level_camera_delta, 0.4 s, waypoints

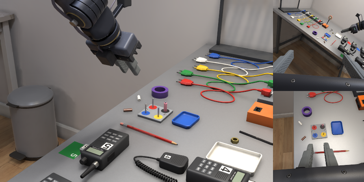R -16 351 855, 37 79 48, 82 -4 -57, 23. L -492 250 1159, 93 33 -18, -6 -32 -94, 110. Camera 527, 0 43 90, 100 0 0

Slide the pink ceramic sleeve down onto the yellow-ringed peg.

R588599585470518530500 L500500501500500500500
